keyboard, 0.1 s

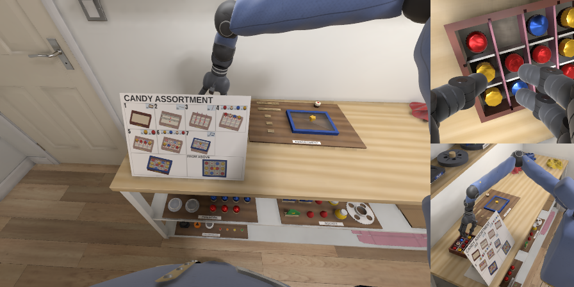R -21 467 638, -19 98 7, -93 -20 32, 33, tips 0 -28 177, 15 27 178, -15 27 179. Base. Camera 554, 0 75 67, 100 0 0

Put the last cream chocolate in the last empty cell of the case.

> d26 w5 q1
